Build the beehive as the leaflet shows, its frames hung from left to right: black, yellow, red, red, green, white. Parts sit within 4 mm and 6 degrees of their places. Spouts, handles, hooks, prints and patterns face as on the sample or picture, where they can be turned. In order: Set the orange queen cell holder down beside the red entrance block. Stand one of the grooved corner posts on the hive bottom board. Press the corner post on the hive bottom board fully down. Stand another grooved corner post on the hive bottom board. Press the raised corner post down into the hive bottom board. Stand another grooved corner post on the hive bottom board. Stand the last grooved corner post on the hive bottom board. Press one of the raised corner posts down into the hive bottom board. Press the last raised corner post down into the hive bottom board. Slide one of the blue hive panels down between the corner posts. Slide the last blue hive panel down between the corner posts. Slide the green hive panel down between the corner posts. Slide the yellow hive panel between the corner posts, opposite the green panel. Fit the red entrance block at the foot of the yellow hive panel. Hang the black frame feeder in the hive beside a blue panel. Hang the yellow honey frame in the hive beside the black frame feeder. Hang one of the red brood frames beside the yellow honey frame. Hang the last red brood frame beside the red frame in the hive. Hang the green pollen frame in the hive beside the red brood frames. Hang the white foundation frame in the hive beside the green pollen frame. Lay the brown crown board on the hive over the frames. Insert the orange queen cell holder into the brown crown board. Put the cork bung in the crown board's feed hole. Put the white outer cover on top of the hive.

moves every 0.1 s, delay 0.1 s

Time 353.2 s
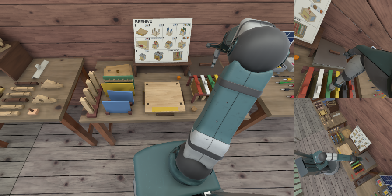C555 R606628413501600500543500590096t515488623i521606624m504606625e561541312 E491555

hold
Rm500498500
Ri498500500m500481499
Ri496500500m500456485
Ri495500500m501445462
Rm502458456
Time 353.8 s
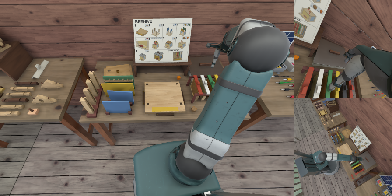C555 R606628413501600500543500590086t515488623i518605624m504573618e561541312 E491555

Ri498500500m502482468
Rm501496487
Rm500499494
Rm500500495
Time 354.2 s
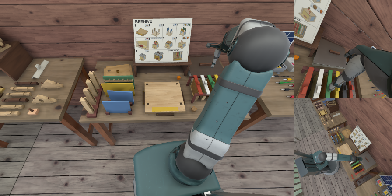C555 R606628413501600500543500590072t515488623i516605624m506544579e561541312 E491555

R500498500m500500496
R500491500e500491500
R500483500e500482500
R500476500e500477500
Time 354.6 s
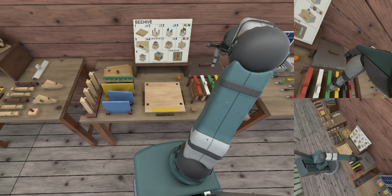C555 R606627413501600500543500590072t515488623i516605624m506544574e561542312 E491555

R500472500e499477498
R500474500e499478499
R500477500e500478500
R500480500e500478501
